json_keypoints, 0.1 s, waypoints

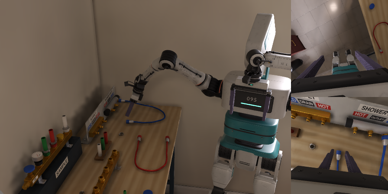R 141 -754 83, 13 -37 -92, -94 -34 0, 46. L 372 19 368, 0 0 -100, 0 -100 0, 128. Camera 1586 178 1010, -79 -44 -43, -47 88 -3
{"right": {"points": [124.7, -709.7, 193.1, 171.7, -742.4, 82.6, 109.7, -765.0, 82.6]}, "left": {"points": [372.4, 18.8, 488.5, 372.4, -55.2, 368.5, 372.4, 92.8, 368.5]}}

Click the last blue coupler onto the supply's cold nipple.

{"right": {"points": [126.6, -709.9, 159.4, 171.9, -743.2, 48.4, 110.0, -765.7, 49.4]}, "left": {"points": [372.2, 18.9, 488.3, 373.5, -55.1, 368.4, 371.0, 92.9, 368.3]}}
